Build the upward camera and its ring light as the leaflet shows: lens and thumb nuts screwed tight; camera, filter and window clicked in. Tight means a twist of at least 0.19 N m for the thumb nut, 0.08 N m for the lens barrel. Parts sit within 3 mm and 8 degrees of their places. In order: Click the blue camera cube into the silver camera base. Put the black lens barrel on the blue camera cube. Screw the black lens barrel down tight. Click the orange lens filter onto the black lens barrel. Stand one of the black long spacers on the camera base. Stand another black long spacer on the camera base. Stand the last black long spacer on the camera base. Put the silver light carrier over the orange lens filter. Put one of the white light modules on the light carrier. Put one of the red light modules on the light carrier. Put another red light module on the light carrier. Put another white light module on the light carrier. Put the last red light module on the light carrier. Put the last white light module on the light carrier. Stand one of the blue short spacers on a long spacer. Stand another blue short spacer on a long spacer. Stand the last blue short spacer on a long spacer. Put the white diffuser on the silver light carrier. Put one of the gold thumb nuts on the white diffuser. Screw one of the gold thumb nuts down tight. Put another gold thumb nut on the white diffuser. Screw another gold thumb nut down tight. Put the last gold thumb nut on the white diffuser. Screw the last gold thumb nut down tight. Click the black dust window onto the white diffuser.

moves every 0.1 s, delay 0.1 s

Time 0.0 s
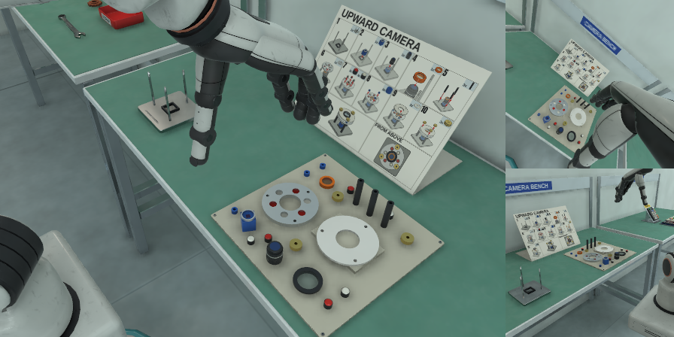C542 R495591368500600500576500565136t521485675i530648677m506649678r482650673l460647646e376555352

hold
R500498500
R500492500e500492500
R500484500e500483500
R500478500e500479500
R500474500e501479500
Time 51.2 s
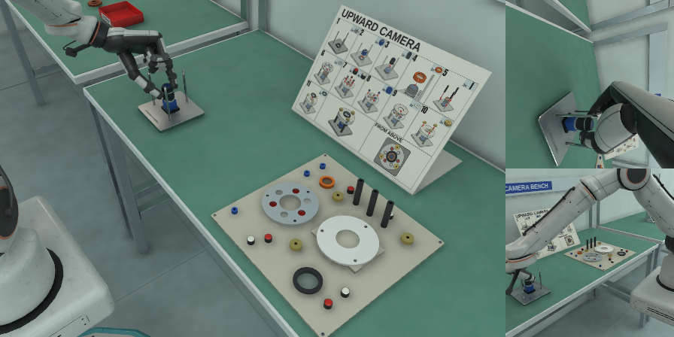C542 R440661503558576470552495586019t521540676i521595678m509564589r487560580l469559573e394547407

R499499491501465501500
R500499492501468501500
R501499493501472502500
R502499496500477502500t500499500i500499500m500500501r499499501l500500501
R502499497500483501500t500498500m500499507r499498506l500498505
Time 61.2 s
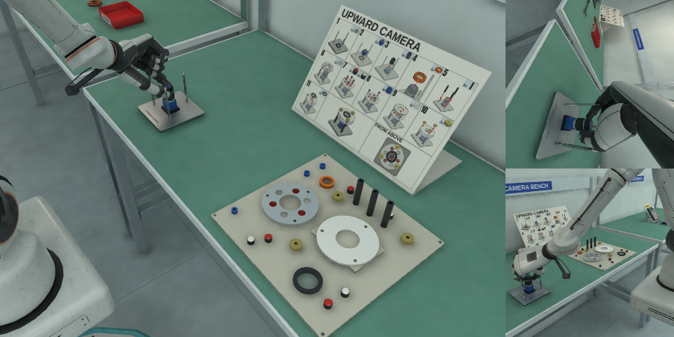C542 R440661502563577514484495599013t522542677i522591679m509561605r486557594l470555585e401536390

Rt501511497i502487496m500500495r500500496l501500496
Rt501512497i502486496r500500496
R500499499501501500500t501512497m500500495r500500496l501501496
R499500499501507501500m500500496r500500496l501501496
R499501499500515501500m500500496r500501496
R498501501500523500500m500500496r500501496l500501497
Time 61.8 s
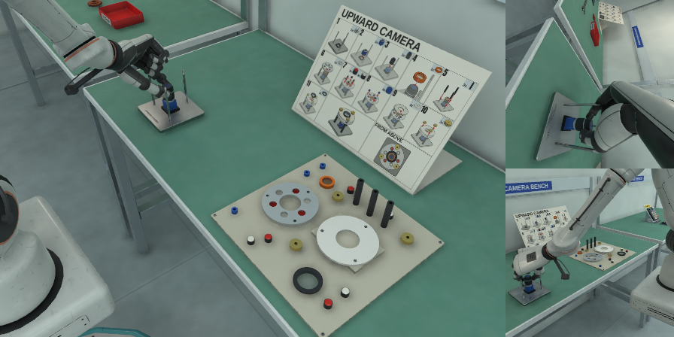C542 R440661502563577510492494600012t521543676i522590678m509562597r486557587l470556578e400537393

R498502502500527499500m500500496r499501496l500501497
R499501503499531499500m500500496r499501496l500501497
R500501504499535500500m500501496l500501497
R500501504499536500500r500502498l500501498
R501500504499534500500m500502498r500502498l500501498
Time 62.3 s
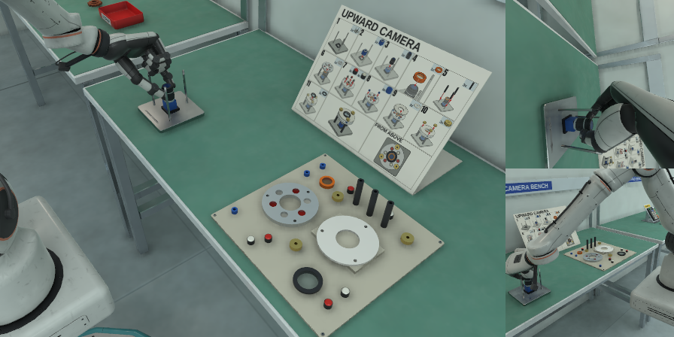C542 R440661503558577474547494588012t521543676i522590678m510563591r486558581l469558573e394549409

R503500504499533499500
R505499504499531499500r499502499
R503500502499520500500
R501500500499507500500
hold
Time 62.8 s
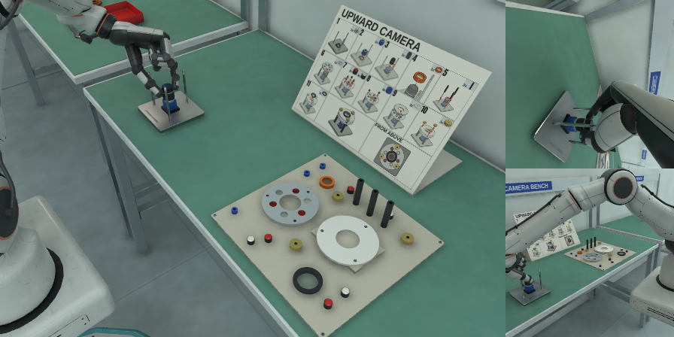C542 R441661504538577449583496555013t521542676i522590678m510564589r485561580l469559572e394564423

hold
Rt502510498i501490498
R499499498500498499500t501504499i501496499
R497499496501487499500t500499500i500501500
R494499494501474500500
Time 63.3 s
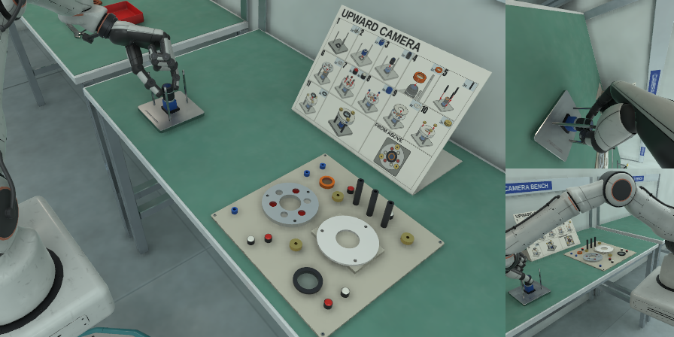C542 R441661504540576450581495558014t521542676i522591678m510564589r485561580l469559572e393561421

R494498492500467500500t500498500i500501500
R496498492501466501500t500497500i500501499
R497499491501465501500t500496500i500502499
R498499491501465501500
R500500491501467501500t500499500
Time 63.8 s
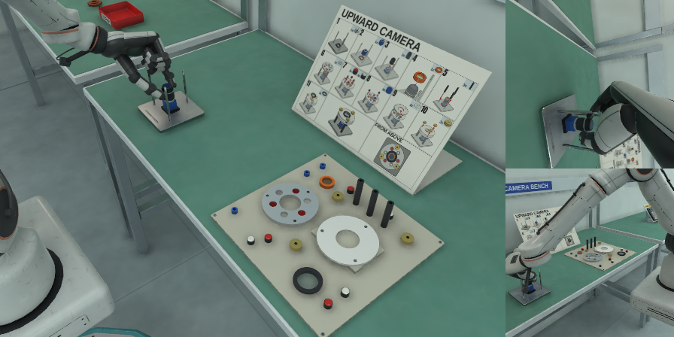C542 R440661502563576482533495594020t521538676i521595678m510564589r485561580l469559572e396542401

R501499492501470502500m500499502r501499502l500499502
R502499495500475502500m500499507r501500505l499499502
R503498497500479501500m500498510r501499505l500497507
R502498498500488501500t501500500m500497506r500499504l500499505
Rm499498505r500496506l501500503
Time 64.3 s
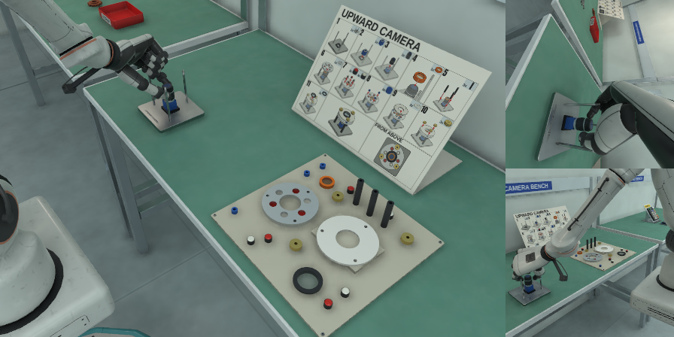C542 R440661502564576513485495599020t521538676i521596678m510562598r487560585l468556577e401536390

Rm499501506r499497505l501500502
Rr500498505l501500502
Rt500502500i500499500m500501504r500501504l501499506
Rt500504500i500496500r500501503l501499505
Rt500504500
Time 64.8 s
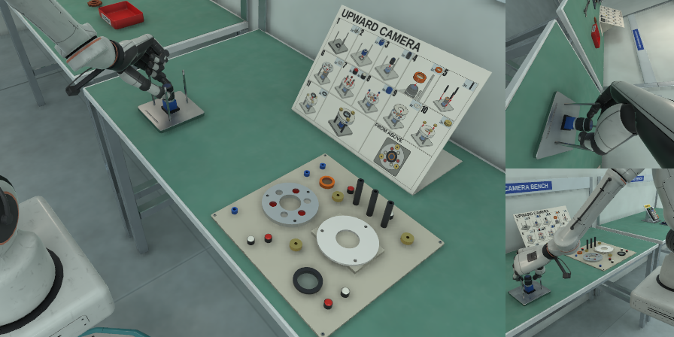C542 R440661502563577514484495599019t521539676i522596678m509561605r486557593l469556583e402536390

Rt500504500i500496500
Rt500504500i500496500
Rt500500499i500499500
Rt500504499i500495499m500500498r500500498l500500498
Rt501509498i501490497m500499495r500500496l501500496
Rt501511497i502488496r500500496l501501496
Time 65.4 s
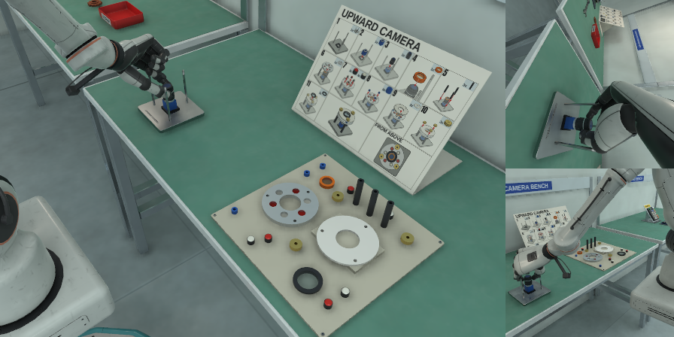C542 R440661502563577514484495599012t522543676i522592678m509561603r486557591l470556583e402536390

R499500499501507500500m500500495r500500496l501501496
R498502500501515500500t500512497i501488497m500500495r500500496l501501497
R497502501500522500500t501511498m500500496r500500496l501501497
R497501502500526500500m500500496r500501496l500501497
R498501504499531500500t503511497m500500496r499501496l500501497
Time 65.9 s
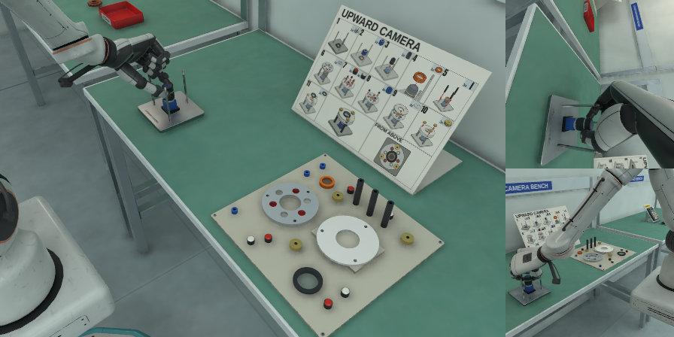C542 R440661502564577496515493599011t519544676i521591678m509561595r486557585l470558577e397540397

R499501505499534500500t504511497m500500496r499501496l500501497
R500501505499536500500m500501497l500501497
R501501505499535500500m500502498r500502498
R503500505499533499500
R505499504499532499500m500502498r500502498
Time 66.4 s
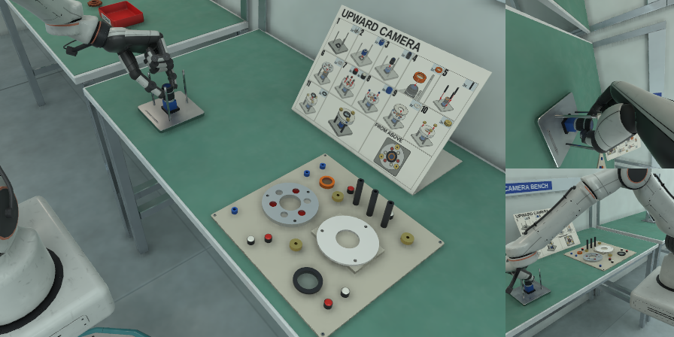C542 R440661504547578458572494569012t520543676i521591678m510563590r486559581l469559573e393557417

R504500502499521500500
hold
hold
hold
Rt502510498i501491498
R499499499500498500500t501504499i500496499
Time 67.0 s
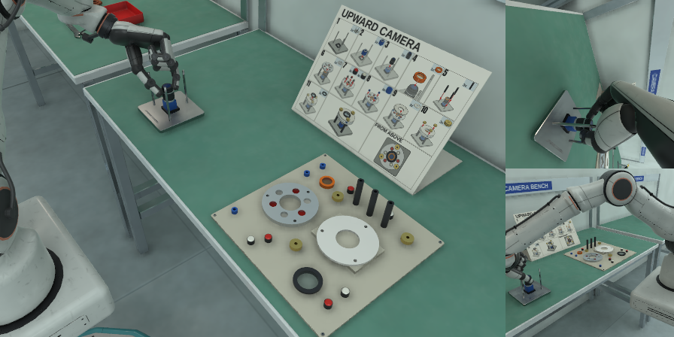C542 R441660504538577449583495555013t521543676i521591678m510564589r486560580l469559573e394564423

R497499497500487499500t500499500i500501500
R494499494500474499500t500499500i500501500
R494499492501468500500t500499500i500502500
R496499492501466501500t500498500i500501500
R497499491501464501500t500497500
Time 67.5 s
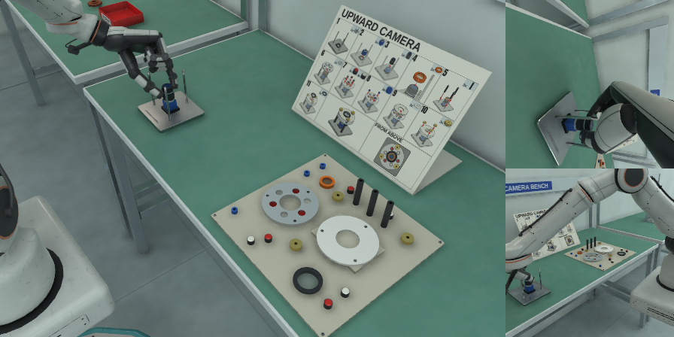C542 R440661503556576467556495582016t520541676i521594678m510564589r486560580l469559573e394549409

R498499491501465501500t500498500
R500499492501468501500
R501499493501470501500i500500499
R502499495500474502500
R503499496500480502500
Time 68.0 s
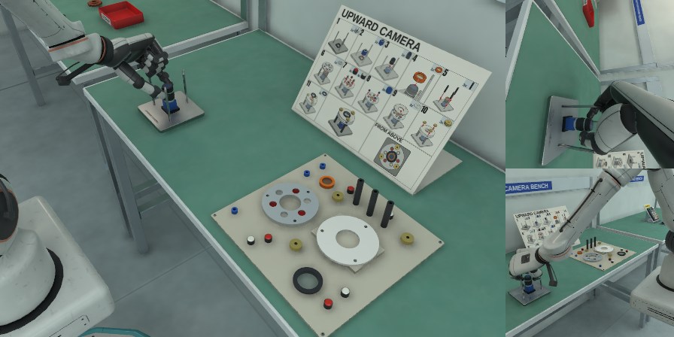C542 R440661502565576505498494600019t520539676i521594677m510564589r486560580l469559573e400537392

R502498498500488501500t500499500m500499503r500499502l500499502
Rt501499500i500500501m500499508r500496504l501497504
Ri500501501m499499508r500498508l500497507
Rt501499500m500496507r500499506
Rt500501500i500498500m499499510r500500509l501499508
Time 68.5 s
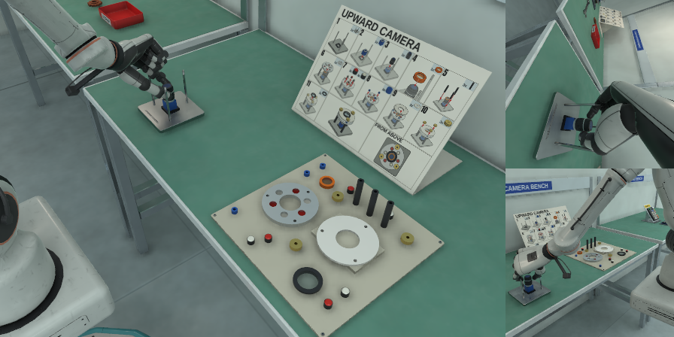C542 R440661502562577515484495599019t521538676i521596678m509562597r486557586l469556578e402536390

Rt500504500i500495500
Ri500495500l501500503
Rt500503501i500494500m500501501
Rt500503501i500499500
Rt500502499i500495498m500500499
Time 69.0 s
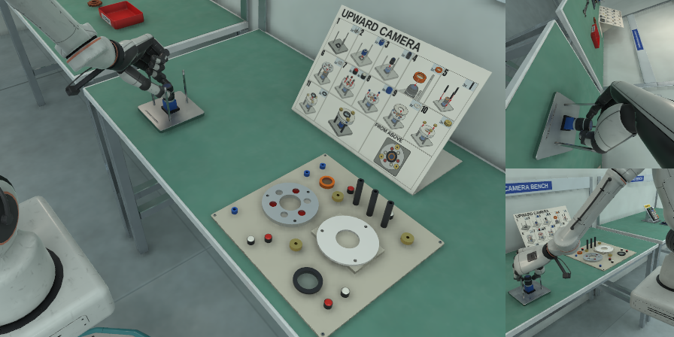C542 R440660502562577514484494599014t521541677i522592679m509561605r486557594l470555585e402536390

Rt501507497i501491497m500500496r500501496l500501497
Rt501511496i502487496m500500495r500500496l501501496
Ri502488497m500500495r500500496l501501496
R499500499500507500500m500500495r500500496l501501496
R498502499500515500500m500500496r500500496
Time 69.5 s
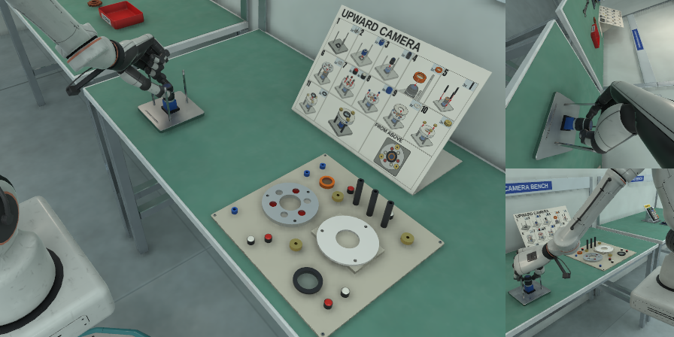C542 R440661502563577512488494599012t522543676i522590678m509562599r486557588l470557579e401536391

R498502500500522500500m500500496r500501496l500501497
R498502501500527500500m500500496r499501496l500501497
R498502503499532500500t502509498m500500496r499501496l500501497
R499501504499535500500m500500496r499501496l500501497
R500501505499535499500
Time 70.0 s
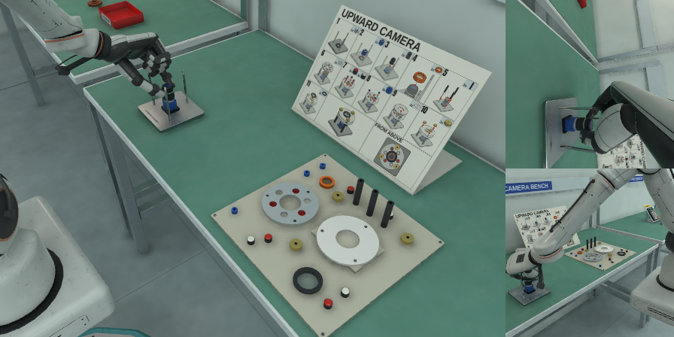C542 R440661503560578479540494591012t521543676i522591678m509562592r486558582l469558574e395545405

R501501504499534499500m500501497r500502498l500501498
R503501504499533500500
R505500504499532500500
R503500502499521500500
R501500500499508500500
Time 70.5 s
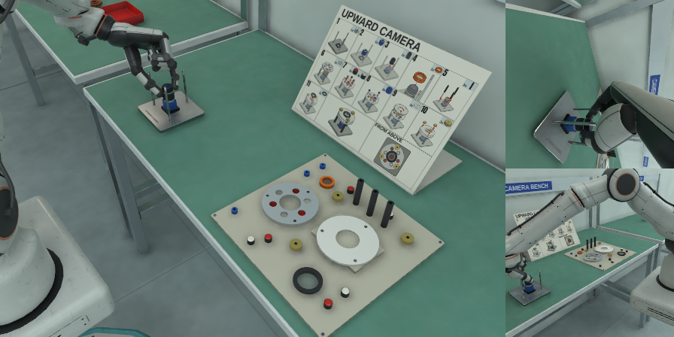C542 R441661504539577450583495556013t520542676i522590678m509563589r486560580l469559572e394563422

hold
hold
R499500499500500499500t502509498i501491498m500501500r500501499
R499500499500498499500t501504499i500496499
R496499497500487500500t500499500i500501500m500499500r500499500
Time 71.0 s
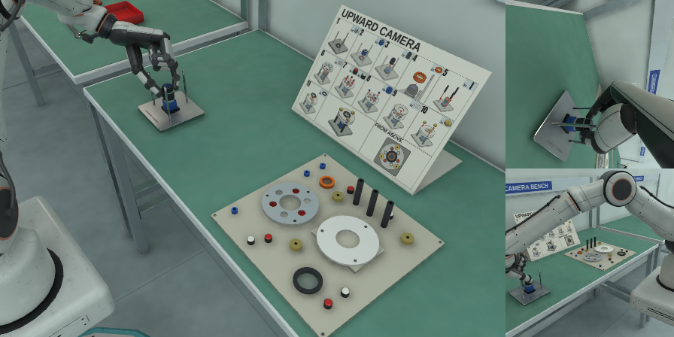C542 R441661504539577449583495556014t521542676i522590678m509564589r486561579l469559572e394564423

R494499495500474500500m500499500r500499500
R494498492501467500500t500498500i500501500
R495499492501466501500t500497500i500501500
R497499491501465501500t500498500
R499500490501465501500
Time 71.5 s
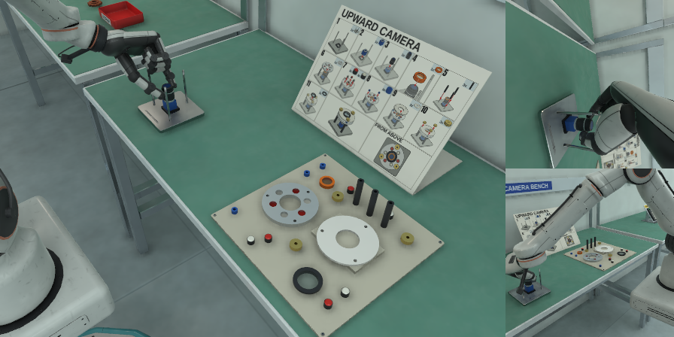C542 R440661503562576479538495592018t520539676i522594678m509563589r486560580l469559572e395545405

R500500491501468501500
R501499493501470501500i501499499
R501498495500475502500
R502498496500480502500
R502498498500488501500
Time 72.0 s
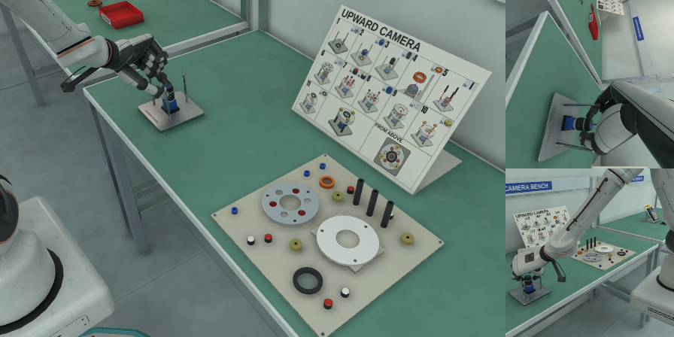C542 R440660502564576512487495599018t520539676i523593677m509563589r486560580l469559572e401536391

R501499498i499501500m500499505r500499502l501498503
Rm500499506r500498503l501498505
Rt500499501i499502501m500499509r500498508
Rt501500501i500500501m499500512r500499512l501498510
Rt501504500i500496500
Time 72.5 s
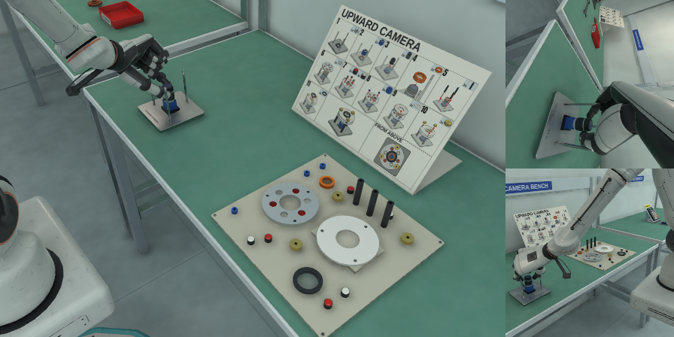C542 R440660502563576514484495599019t521538677i522596678m509561600r486557589l470556580e402536390

Rt501506500i500494500
Ri500494500l500500501
Rt500499500i500499500
Rt500504499i500495498m500500499r500500499l500500499
Rt501509498i501490497m500500496r500500496l501500496
Rt501512497i501488497m500500495
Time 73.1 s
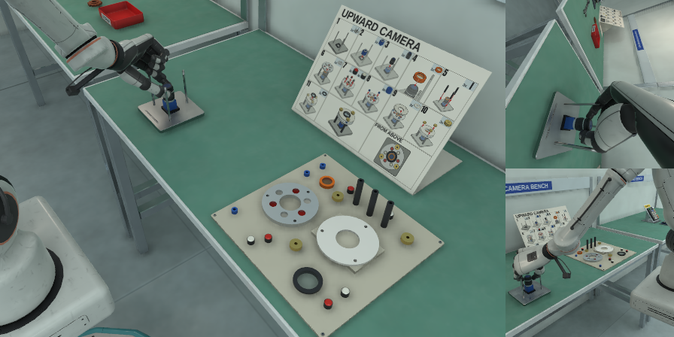C542 R440660502563577514484495599013t521542677i522591678m509562603r486557592l470556583e402536390

R500499499501501500500m500500495r500500496l501501496
R499500499501507501500t501512497i502488497m500500496r499500496l501501496
R498502499500515501500m500500496r499500496
R498502501500522500500m500500496r500501496l500501497
R497502502499526499500i501487496m500500496r500501496l500501497
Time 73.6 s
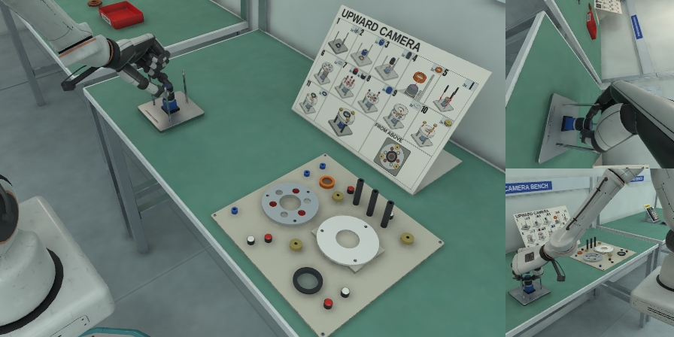C542 R440661502564577502505493600012t520543676i522591678m509562596r486557585l470557577e399538395

R498502503499530500500m500500496r500501496l500501497
R499501504499534500500m500500496r500501496l500501497
R500501505499536500500
R501501505499535499500t503511497i502487497m500501497r499502498l500501498
R503500504499533499500
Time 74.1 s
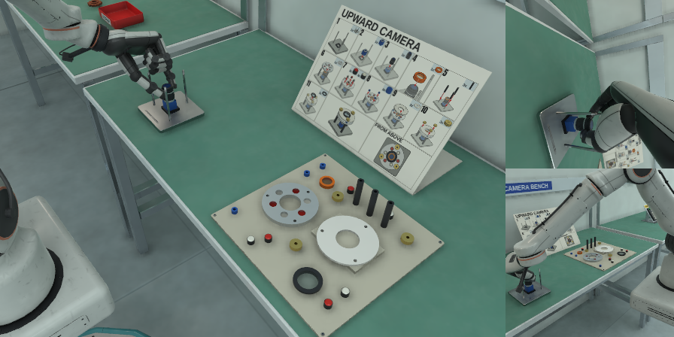C542 R440661503552577464562494578012t520544676i521591678m509562590r486559580l469559573e394552413

R504499504499531500500
R503500503499521500500
R501500501499508500500
hold
hold
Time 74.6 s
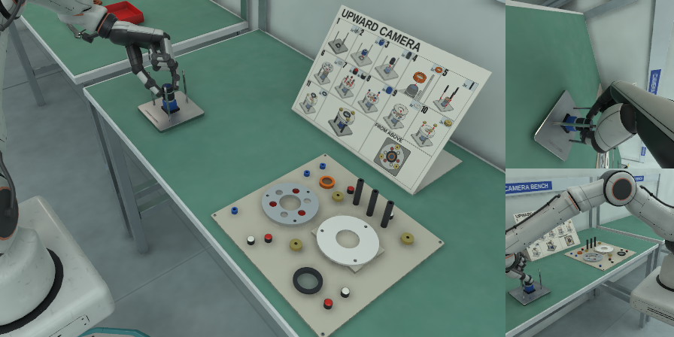C542 R441660504538577449584495555012t520543676i521590678m509563589r486560580l469559572e394564423

R499500499500500499500t503510498i502490498m500501500r500501499
R499499499500498499500t501504499i501496499r500501500
R497499497500486500500t500499500i499500500m500499500r500499500
R494499495501474500500i500501500m500499500r500499500
R494498492501468500500t500498500i500502500
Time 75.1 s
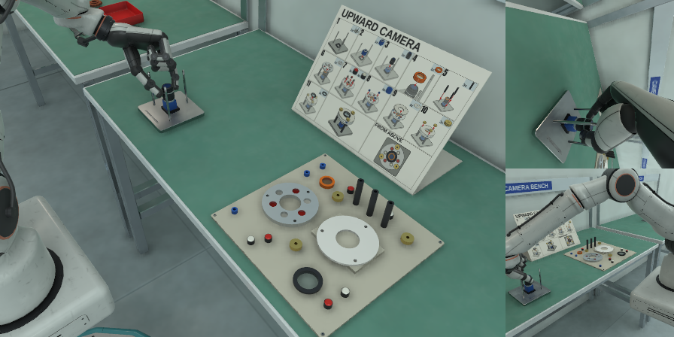C542 R440661504548576457571495570014t520542676i521593679m509563589r486559580l469559572e393557417

R496499491501466500500t500497500i500501500
R497499491501465501500t500497500i500501499
R499499491501465501500i500501499
R500499491501467501500i500501499
R501500492501470502500
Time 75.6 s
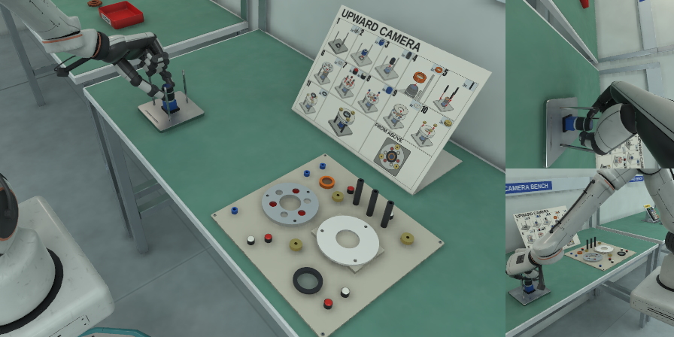C542 R440661502565576495515494599019t520539676i521595678m509563589r486559580l469559572e397540397

R502499495500474502500
R502498497500480501500m500499506r500499502l500498503
R502498498500488501500t501499500m500499507r501497504l500497503
Ri500500501m500500509r501499508l500498507
Rm500497506r500499506l501499505
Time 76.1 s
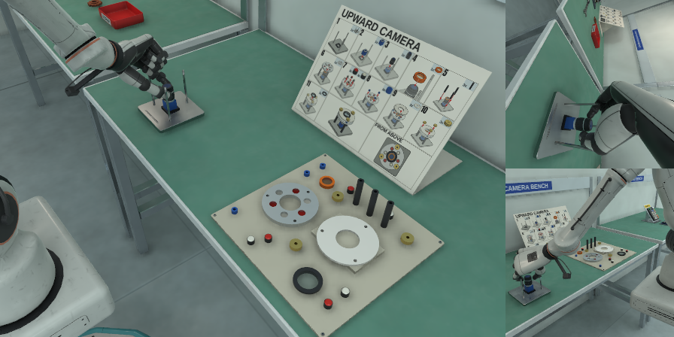C542 R440660502563577515484495599020t521538676i521596678m509561596r487557585l469556576e402536390

Rm500498505
Rt500501501i500497500m499501507r499500507l501499506
Rt500504501i500493500
Rm500502504
Rt500506500i500498500m500501501r500500501
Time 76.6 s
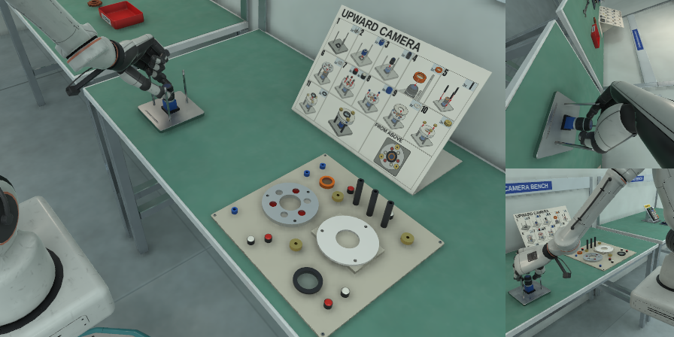C542 R440660502562577514484495599015t521541677i521593679m509561605r486557594l470555585e402536390

Rt500506499i500499499
Rt501503499i501494499
Rt501507498i501488498m500500497r500500497l501501498
Rt501511497i502484496m500499495r500500496l501501496
R499499499501501500500t501513497i502484496m500500495r500500496
R499500499501507500500i502485496m500500495r500500496l501501496
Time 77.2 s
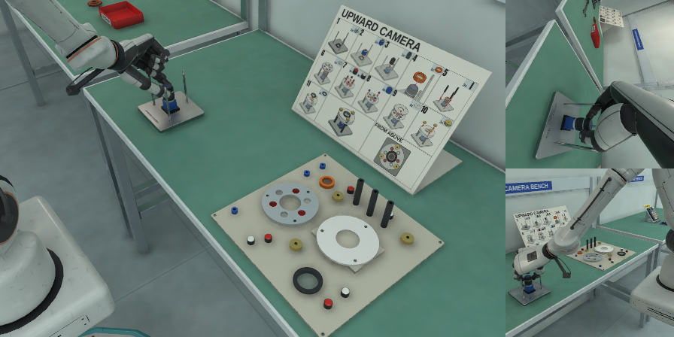C542 R440660502562577514485494599012t521543677i522591679m509561601r486557590l470556581e402536390

R498502499500515500500t501513496i502486496m500500496r500500496l501501496
R497502501500522500500m500500496r500501496
R497502502500526499500t502512497m500500496r500501496l500501497
R498501504499531499500t503512497m500500496r500501496l500501497
R499501505499534500500m500500496r500501496l500501497
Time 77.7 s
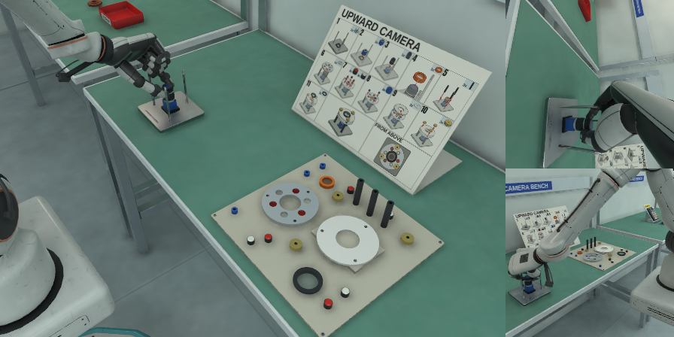C542 R440661503563577488527493596012t520543676i522591678m509562594r486558584l470558575e396542401

R499501505499535500500m500501496r499501497l500501497
R500501505499534500500
R502500505499533500500m500502498r499502498
R504499505499532500500
R503499503499521500500
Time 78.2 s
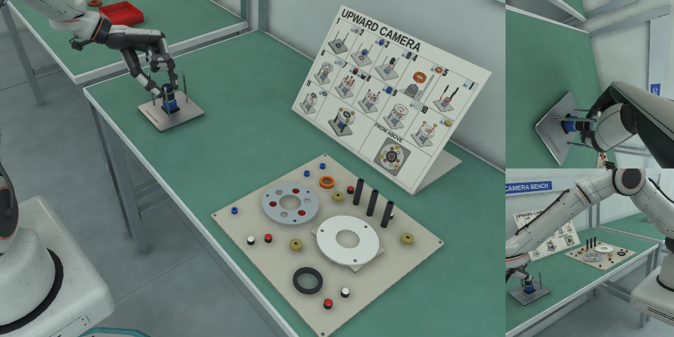C542 R441660504541577452580495560013t520543676i522590678m509564589r485560580l469559573e394561421

R500500501500508500500
hold
R499499499500500499500
hold
Rt503512497i501488497r500501499
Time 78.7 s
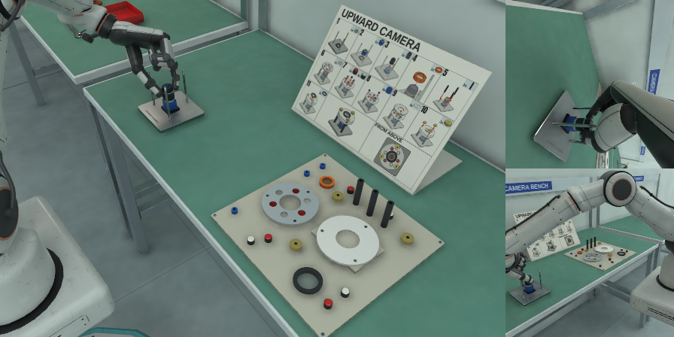C542 R441660504538577449584495555013t520542677i522590678m509564589r485560580l469559573e394564423

Rt501505499i500495499
R499499499500499500500t500499500i500501500r500499500
R497499498500489500500r500499500
R494498495500476500500t500498500i500501500
R494497493501469500500t500498500i500502500
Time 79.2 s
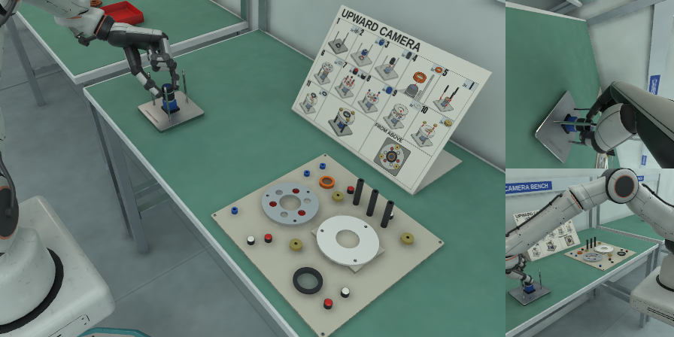C542 R440661504547576456573495568016t520541677i521593679m509564589r486560580l469559572e393558418

R496498491501466500500t500496500i500503500
R497500491501465500500i500503499
R498500491501465501500
R500499491501466502500t501500500i500501500m500499505r500499502l501498503
R502499492501469502500m500498510r500498509l501497508
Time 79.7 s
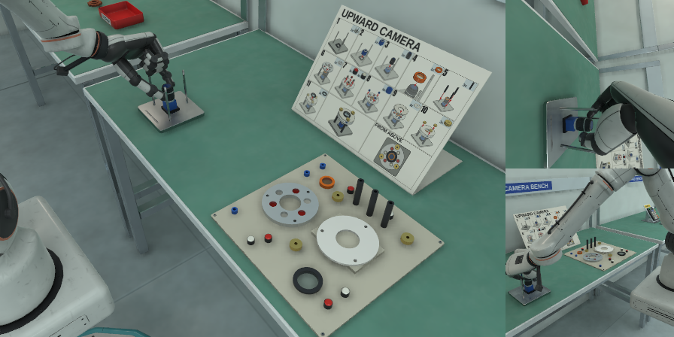C542 R439661502565576494516494598022t520537677i521597678m509564591r486559581l469558573e397540398

R502499494500474501500t501500500i500499500m500497511l499499506
R502498496500479501500m500499507r500499504l500499503
R502498498500486501500m500499504r500500503l501500502
R502499498m499500503r500500503l501500502
Rm499501503r500500503l501500502
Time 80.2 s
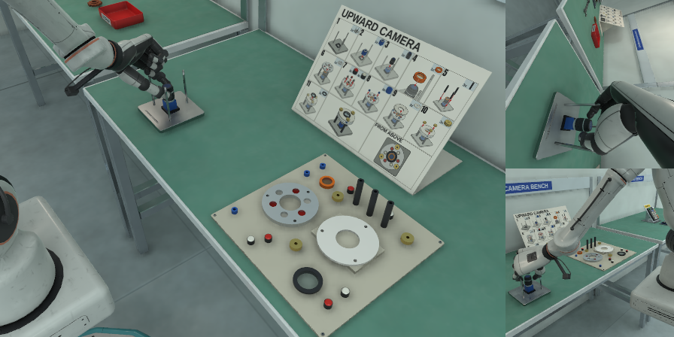C542 R440660502563576515484495598020t521537677i521596678m509560603r486557590l469556581e401536390

Rr500500503l500500502
Rt501501500i500499500m500501502r500500503l501499503
Rt501505500i500495500
Rt500505500
Rt500504500i500495500
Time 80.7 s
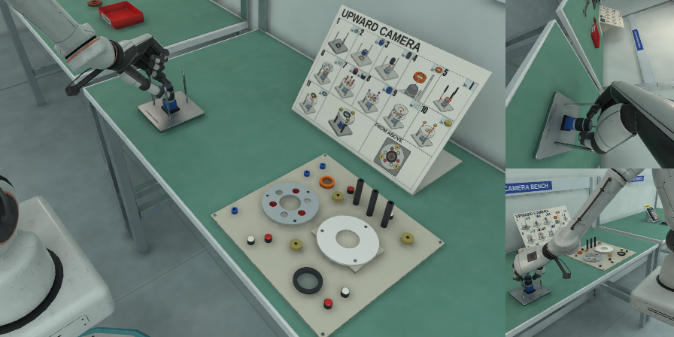C542 R440660502563576514484495599015t522541677i522593678m509562605r486557594l470555584e401536390

Rt500499500i500495500
Rt500501499i500498499
Rt500507498i500494498m500500498r500500498l500501498
Rt501512497i501490497m500499495r500500496l501500496
Rt501513497i502488497m500500495r500500496l501501496
R500500499501506501500m500500495r500500496l501501496
R499501499501514501500m500500495r500500496l501501496
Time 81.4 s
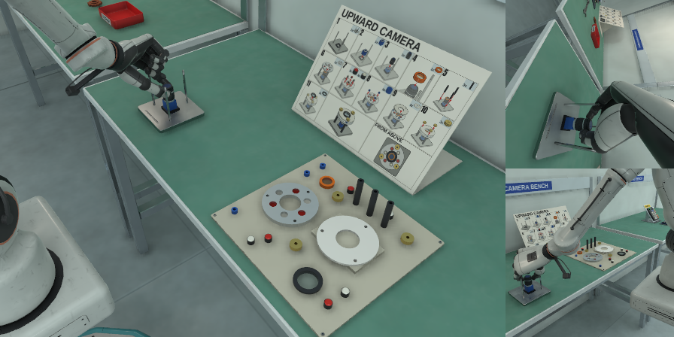C542 R440660502563577514485494599012t522543676i522591678m509562600r486557590l470556580e401536391

R498502500500520500500m500500496r500500496l500501497
R498502502499525500500t501510498i501488497m500500496r500501496l500501497
R498502503499530500500t502510498m500500496r500501496l500501497
R499501504499534499500m500500496r499501496l500501497
R500501505499536499500m500501496r499501497
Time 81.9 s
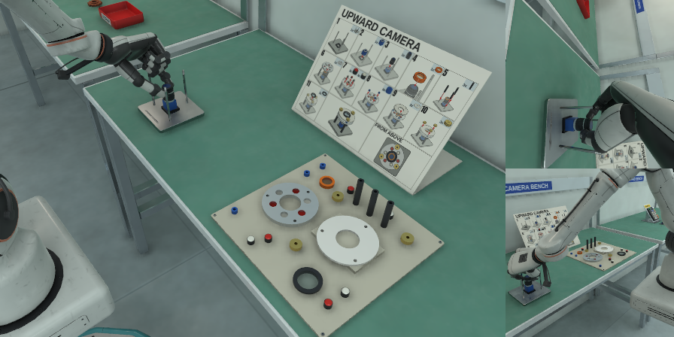C542 R440661503562577485531493595012t520543676i522591678m509562593r486558583l470558575e395544404

R501501505499534500500r499502498l500501498
R503500504499533500500m500502498r500502498l500501499
R505500504499532500500
R504500503499524500500r500502499
hold
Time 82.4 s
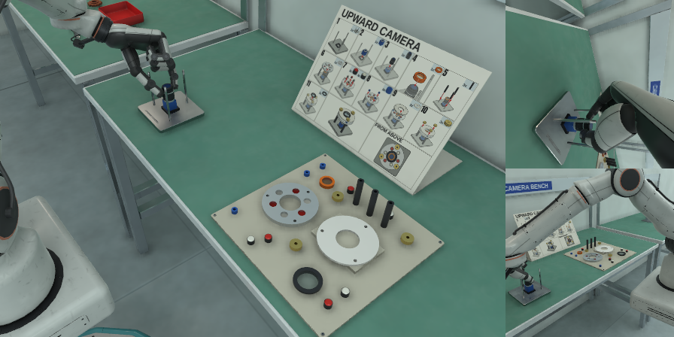C542 R440660504540578452581495559013t520543676i521590678m509564589r486560580l469559572e394563422

R500500499499502499500
hold
hold
Rt503511497i501490497
Rt502505499i501495499
R499499498500498500500t500499500i501500500
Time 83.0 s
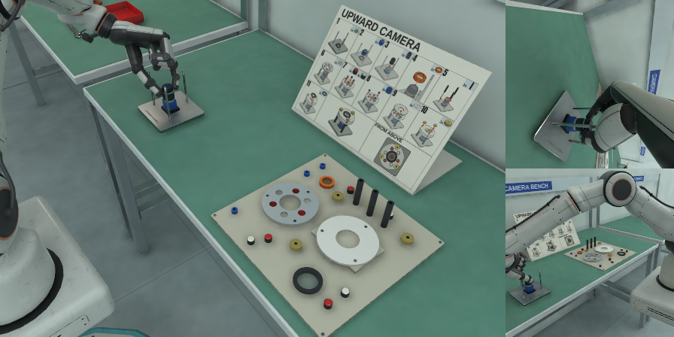C542 R440660504538577449583495555013t520543676i521591678m509564589r486561580l469559572e394564423

R497499496500487500500i500501500
R495499494501474500500t500498500i500501500
R494498492501468500500t500498500i500502500
R495498492501466500500t500497500i500502500
R497499492501465500500i500501499
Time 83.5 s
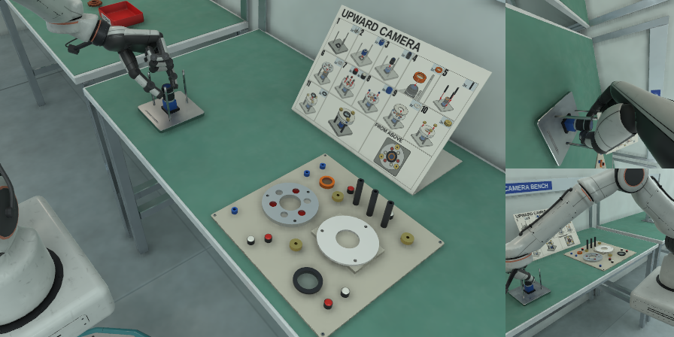C542 R440660503556576467556495582018t520540676i522595678m509564589r486561580l469559572e394549409

R499500491501465501500
R501500491501467502500m500499505r500498503l501498503
R501499492501470502500t501499500m500499507r500498506l501498505
R502498494501474501500i500500501m500499507r500498506l500498505
R502498497500480501500m500500503r500499506l500499505
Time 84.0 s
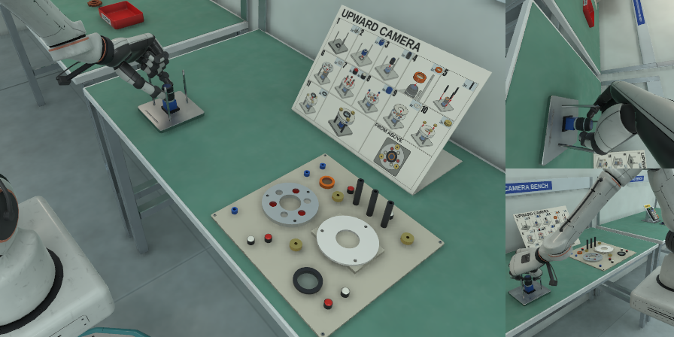C542 R440661502565576505499494600020t521538676i522595677m509563595r486559585l469557576e400537392

R502498498500488501500m500500503r500498507l501499506
Rm499500503r500498504l501499505
R500499499500499501500m499500503r500500503
Rm500500503r500500502l500500502
Rm500500503
